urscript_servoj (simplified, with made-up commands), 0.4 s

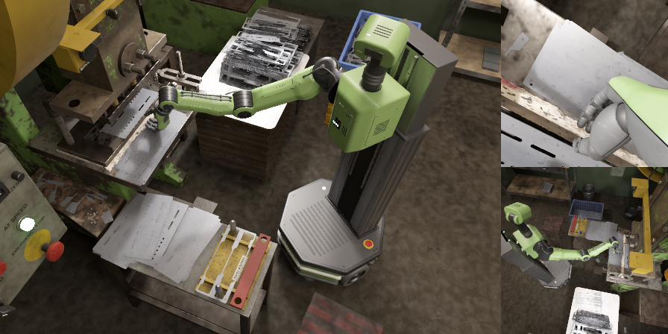R joints 53 28 56 -88 -144, 653 -531 811, 52 -75 -42, -24 34 -91, 15, tips 15 32 124, 20 62 125, 4 62 126, -13 62 122. Torso joints 528. Base. Camera 848 658 1978, -30 -53 -79, -88 48 1
servoj([0.9216, 0.4821, 0.9748, -1.5422, -2.5123])
rq_move(216)
set_thumb([0.015, 0.032, 0.124])
set_index([0.020, 0.062, 0.125])
set_middle([0.004, 0.062, 0.126])
set_ring([-0.013, 0.062, 0.122])
set_torso([0.528])
set_base([0.000, 0.000, 0.0000])

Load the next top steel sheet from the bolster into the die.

servoj([1.0244, 0.4797, 0.7835, -1.4947, -2.5387])
set_thumb([0.015, 0.031, 0.124])
set_index([0.020, 0.061, 0.125])
set_base([0.000, 0.000, -0.0002])
